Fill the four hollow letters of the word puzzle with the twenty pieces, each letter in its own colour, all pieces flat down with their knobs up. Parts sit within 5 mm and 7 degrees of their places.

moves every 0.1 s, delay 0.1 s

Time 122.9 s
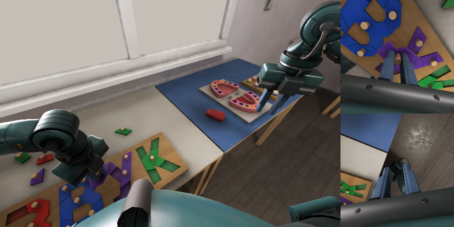C543 R569567322500600500593500464024e624539279 L448604289500600500538500593013e375545264

L537511480500497500500
L523514488
L511515494
L504513498
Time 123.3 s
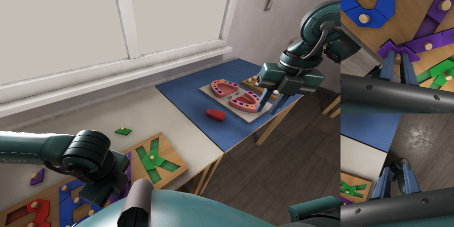C543 R569567322500600500593500464024e624539279 L462609281500600500535501594013e387549279

L501510500
L500506500
hold
hold
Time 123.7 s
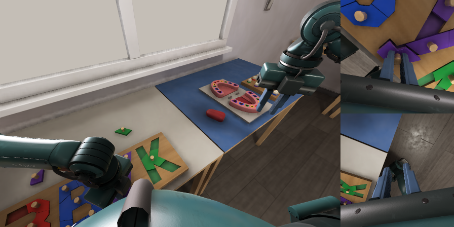C543 R569567322500600500593500464024e624539279 L463613281500600500535500594013e388552279

hold
L499502500
L499504501500499500500
L500506500
L500506500
